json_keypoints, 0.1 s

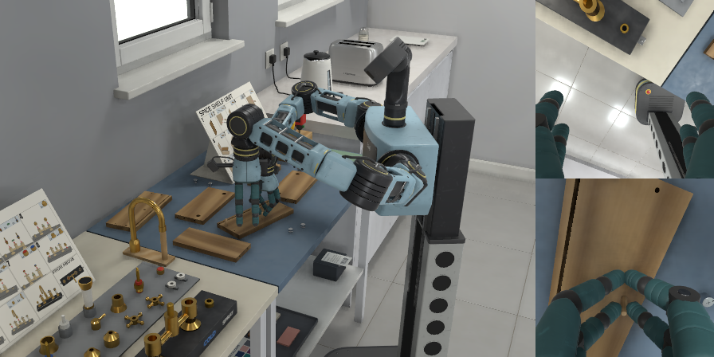R 414 -180 864, 0 0 -100, -88 48 0, 0, tips 19 -7 131, 19 7 131, -19 9 132, -19 -11 131. L 473 330 1145, 0 0 -100, 0 -100 0, 112, tips 19 66 131, 19 -66 131, -19 -66 131, -19 66 131. Base. Camera 470 1685 1869, -3 -90 -43, -100 4 0
{"right": {"points": [414.3, -180.6, 984.1, 422.8, -185.2, 864.1, 405.2, -175.6, 864.1], "thumb": [18.6, -6.6, 130.7], "index": [18.6, 6.6, 130.5], "middle": [-18.6, 8.9, 131.6], "ring": [-18.6, -10.9, 131.4]}, "left": {"points": [473.0, 329.8, 1265.3, 472.8, 264.1, 1145.3, 472.8, 395.8, 1145.3], "thumb": [18.6, 66.1, 131.0], "index": [18.6, -66.1, 131.1], "middle": [-18.6, -66.1, 131.0], "ring": [-18.6, 66.1, 131.0]}, "base": [0.0, 0.0, 0.000]}

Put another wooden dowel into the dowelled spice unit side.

{"right": {"points": [414.4, -180.3, 983.5, 424.9, -186.2, 863.5, 403.0, -174.2, 863.6], "thumb": [18.6, -13.1, 130.7], "index": [18.6, 12.2, 130.5], "middle": [-18.6, 11.9, 130.6], "ring": [-18.6, -12.4, 130.3]}, "left": {"points": [472.9, 330.0, 1265.3, 472.9, 264.1, 1145.3, 472.9, 395.8, 1145.3]}, "base": [-0.2, 0.0, 0.000]}
